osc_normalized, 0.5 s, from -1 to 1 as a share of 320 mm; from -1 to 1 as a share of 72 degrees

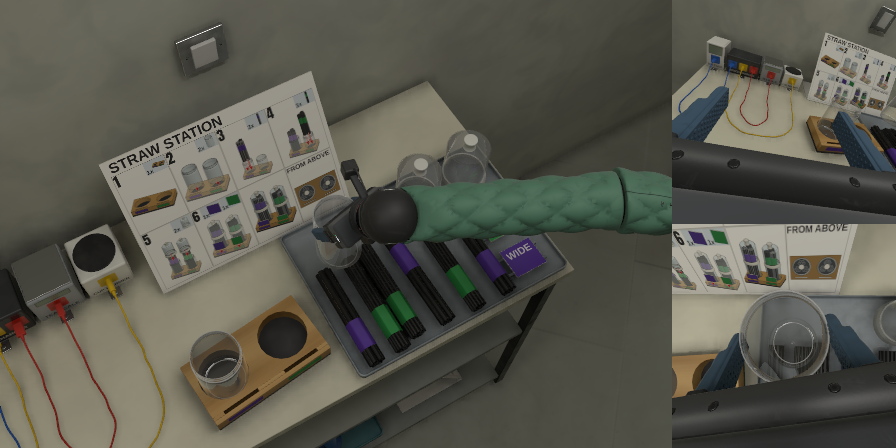R 929 -150 198, 59 6 -81, 11 -99 1, 81. L 656 419 244, 97 -19 -12, -18 -98 8, 110. Base. Camera 379 233 1407, 39 -27 -88, -59 -81 -2

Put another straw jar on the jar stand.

[-0.142, 0.388, -0.031, -0.002, -0.001, 0.118, -0.32, 0.000, 0.000, 0.000, 0.000, 0.000, 0.000, -1.00, 0.000, 0.000, 0.000]
